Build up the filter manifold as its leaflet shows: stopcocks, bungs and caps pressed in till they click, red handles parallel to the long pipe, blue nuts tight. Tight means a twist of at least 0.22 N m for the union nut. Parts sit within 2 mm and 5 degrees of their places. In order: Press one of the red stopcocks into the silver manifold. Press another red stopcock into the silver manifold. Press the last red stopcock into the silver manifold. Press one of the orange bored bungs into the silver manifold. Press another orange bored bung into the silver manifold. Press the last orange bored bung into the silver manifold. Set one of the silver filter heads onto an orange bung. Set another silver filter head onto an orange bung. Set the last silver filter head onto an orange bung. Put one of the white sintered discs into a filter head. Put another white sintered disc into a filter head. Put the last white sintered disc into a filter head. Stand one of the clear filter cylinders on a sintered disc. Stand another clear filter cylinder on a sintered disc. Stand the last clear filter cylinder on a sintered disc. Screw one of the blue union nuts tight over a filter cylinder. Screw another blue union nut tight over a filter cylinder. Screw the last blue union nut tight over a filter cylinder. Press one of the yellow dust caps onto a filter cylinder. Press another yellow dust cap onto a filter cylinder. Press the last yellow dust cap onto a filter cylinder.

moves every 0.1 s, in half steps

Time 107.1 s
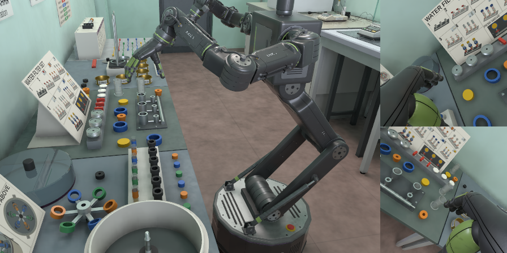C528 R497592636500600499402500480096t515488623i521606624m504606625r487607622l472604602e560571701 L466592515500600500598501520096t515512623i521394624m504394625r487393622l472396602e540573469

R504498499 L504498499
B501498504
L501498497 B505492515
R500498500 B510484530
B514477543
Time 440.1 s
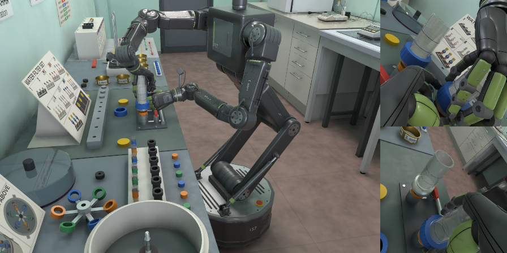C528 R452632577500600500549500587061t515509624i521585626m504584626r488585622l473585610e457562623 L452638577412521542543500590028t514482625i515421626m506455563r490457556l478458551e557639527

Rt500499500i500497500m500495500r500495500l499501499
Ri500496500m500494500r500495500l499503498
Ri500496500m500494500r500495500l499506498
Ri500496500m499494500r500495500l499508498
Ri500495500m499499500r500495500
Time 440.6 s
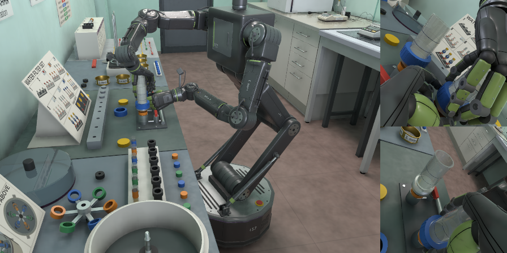C528 R452632577500600500549500587056t515508624i521580626m504577626r488578622l473585610e457562623 L452638577412521542543500590028t515481625i515421626m506455563r490457556l478458551e557639527

Ri500495500m500500499r500495500
Rt500506500i500497499m500497499r500496500 Lt503483497
Rt501519498i500492498m500493498
Rt502531495i500485497m500490498l500499500
Rt502534493i499483497m501489497
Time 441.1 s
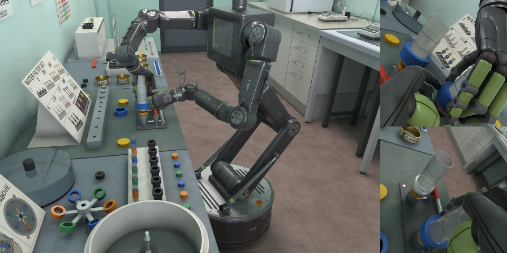C528 R452632577500600500549500587052t515511624i521578625m504576625r488572622l472590609e457562623 L452638577412521542543500590028t515482625i515421626m506455563r490457556l478458551e557639527

Rt502534493i499480497m501487497r500497500l500499500
Rl500498501
hold
Ri499480496
Rt503534493l500501500
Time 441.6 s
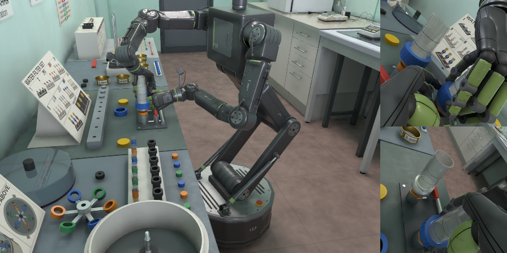C528 R452632577500600500549500587051t515511624i521578626m504576626r488569622l472587610e457562622 L452638577412521542543500590028t515482625i515421626m506455563r490457556l478458551e557639527

R502498499500524500500
R502498499498566501500
R500500500498596501500e484514539
R500500500500604500500
R500500500500606500500
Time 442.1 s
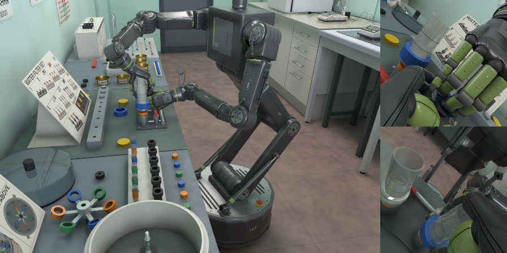C528 R452632577500600501595500532051t514511624i521578626m504576626r488569622l472588610e454565630 L452638577412521542543500590028t515482625i515421626m506455563r490457556l478458551e557638527

R502500499498606501500e481502585 Le498502501
R500500500498604501500
R500500500498604501500e491490598
R501500502498606501500
R501500502498606501500e503472590
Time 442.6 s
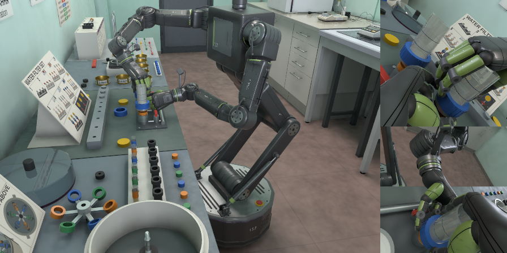C528 R451632576500600501578501437051t514511624i521578626m504576626r488569622l472588610e450564655 L452638577412521542543500590028t515481624i515421626m506455563r490457556l478458551e558638527

R500500500498600501500t506534493
R500500500498590501500e511452551
R500500500498582501500
R503500501498558501500
R504498501498536501500
